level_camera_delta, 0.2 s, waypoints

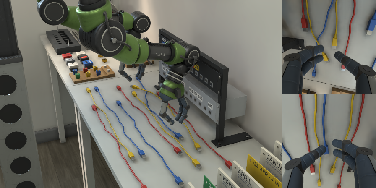R 100 674 1181, 11 99 -2, 86 -9 50, 13, tips 0 -15 144, 12 15 145, -12 15 145. L -48 642 1501, 16 98 8, -93 18 -33, 22, tips 0 20 145, 12 -19 147, -12 -19 147. Base. Camera 1527, -1 43 90, 100 3 0

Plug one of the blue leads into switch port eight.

R491535519494501503505t500497502i500502501m500502501 L500501500500501500499t500500500i500500500m500500500 B500500500
